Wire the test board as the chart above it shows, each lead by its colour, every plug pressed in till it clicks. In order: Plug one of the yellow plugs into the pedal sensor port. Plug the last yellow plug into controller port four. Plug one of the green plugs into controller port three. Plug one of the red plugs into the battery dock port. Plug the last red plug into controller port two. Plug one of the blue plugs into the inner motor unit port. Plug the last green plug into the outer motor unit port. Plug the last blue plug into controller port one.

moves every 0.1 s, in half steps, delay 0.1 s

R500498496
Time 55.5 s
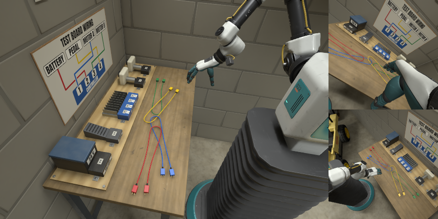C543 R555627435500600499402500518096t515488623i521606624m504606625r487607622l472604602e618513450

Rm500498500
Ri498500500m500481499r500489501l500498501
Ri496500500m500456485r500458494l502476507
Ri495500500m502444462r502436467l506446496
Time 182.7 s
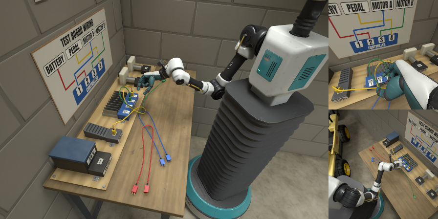C543 R481651442456575450426501567019t516523625i515572625m506543574r490540566l478539560e589657462

R467490491505482498500
R485492495
hold
hold
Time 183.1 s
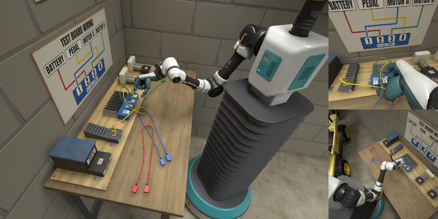C543 R477652439464577447417500555019t516523625i515572625m506543574r490540566l478539560e584655465

hold
hold
B500501501
B501508509
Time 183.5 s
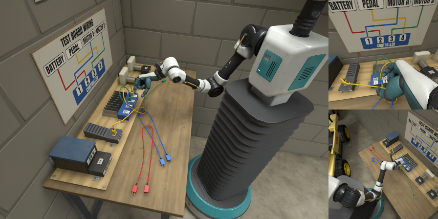C543 R477652439464577447417500556019t516523625i515572625m506543574r490540566l478539560e584655465

B504521523
B506536540
B507548554
B507556562
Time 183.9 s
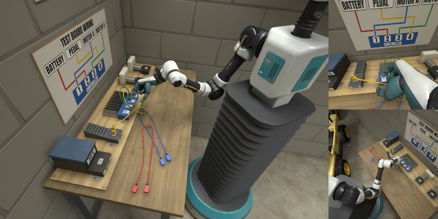C543 R477652423467576444414500550019t516523625i515572625m506543574r490540566l478539560e583655453

B508559565
B508557563
B507551558
B505540546
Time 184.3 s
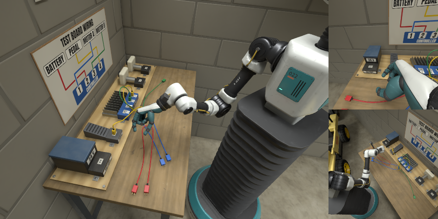C543 R488652362480577439405499531019t516523625i515572625m506543574r490540566l478539560e585655414

B504527531
B502512514
hold
hold
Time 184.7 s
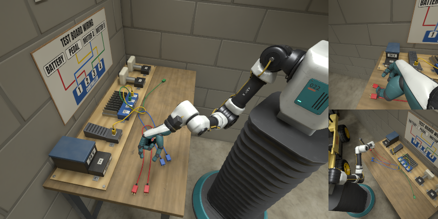C543 R495651341484577438403499524019t516523625i515572625m506543574r490540566l478539560e586655404

hold
hold
hold
hold
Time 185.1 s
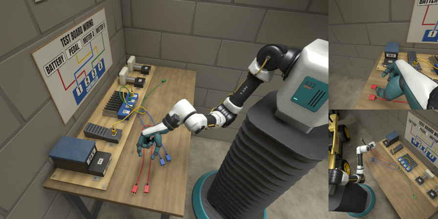C543 R494652344484577438403500524019t516523625i515572625m506543574r490540566l478539560e586655404

hold
hold
hold
R502498501
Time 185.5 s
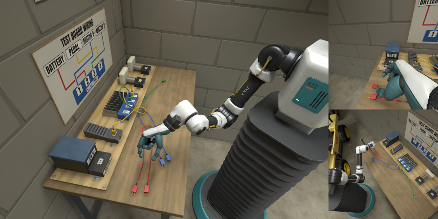C543 R494652343484577438403500524019t516523625i515572625m506543574r490540566l478539560e586655404

hold
R502512496
R498532495
R495558497
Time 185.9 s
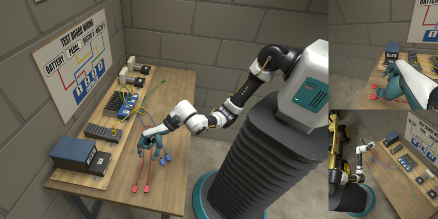C543 R494653343484577438403500524019t516523625i515572625m506543574r490540566l478539560e587655404

R492578498499502502500
R494588499
R497588496500500500500
R494572488
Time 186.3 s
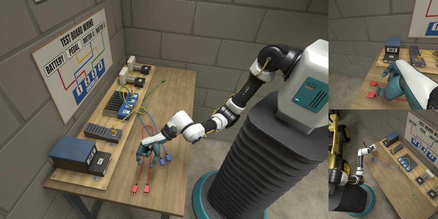C543 R492667343484576438403499525019t516523625i515572625m506543574r490540566l478539560e591656406

R491552482
R488530483
R491518487
R495508491
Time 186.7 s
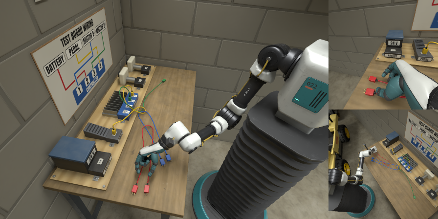C543 R490679340484576438403500524019t516523625i515572625m506543574r490540566l478539560e591657404

R498502495
hold
hold
hold
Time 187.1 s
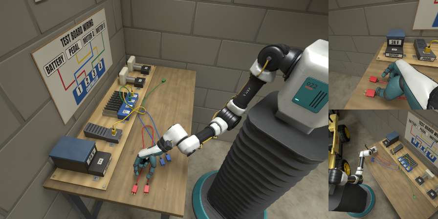C543 R489681339484576438403500524019t516523625i515572625m506543574r490540566l478539560e591656402

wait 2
R495502496t500503500i500498500
R486506491t500511498i501490498m500501498r500500498l501500499
R480510486t500505499i500496499m500501500r500500499l501500500
R480512482t500512497i501488497m500500498r500500498l500501498
R479526470501498498500t499495501i499503501m500500501r500500501l500500501
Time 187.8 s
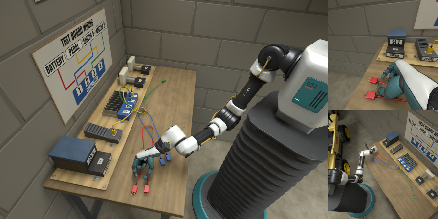C543 R486683337484576438403500524010t516530623i516566624m506544573r490540565l479539559e588655399

R478534463l500500501
R484530468
R492520479
R501510489i500501500
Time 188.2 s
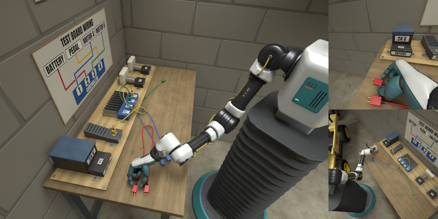C543 R482689331486577438403501523015t515526624i515568625m506544574r490540566l479539560e584653393

R502504496
R503502499
hold
hold
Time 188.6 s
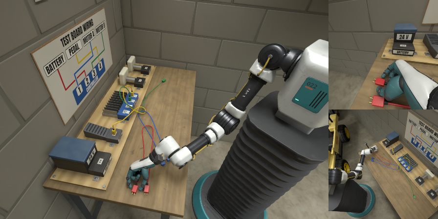C543 R482691330485577438403500523016t515525624i515568625m506544574r490540566l479539560e584652392

R503498499t500505500i500496500
R501496498
Rt500505500
Rt500505500i500496500
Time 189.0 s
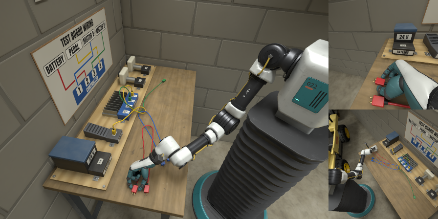C543 R482691330486577438403501523011t516529625i516565625m506544574r490540566l479539560e584652392

Rt500504500i500496500
Rt499505500i500496500
Rt500503499i500497499
Rt500509497i501492497m500500498r500500498l500500498
Rt501515495i502486495m500500497r500500497
Rt500511497i501490497l501500497
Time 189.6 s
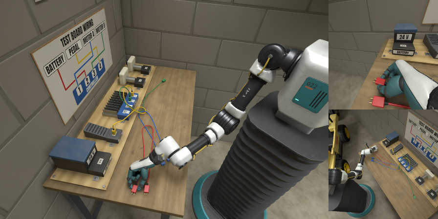C543 R482691330485577438403501523006t515532624i515563625m506544573r490540565l479539559e584652392

Rt500506498i500495499m500500497r500500497l501501497
Ri501495499m500500497r500500497
Rm500500497l500500498
Ri501494498m500500497r500500497l500500498
hold
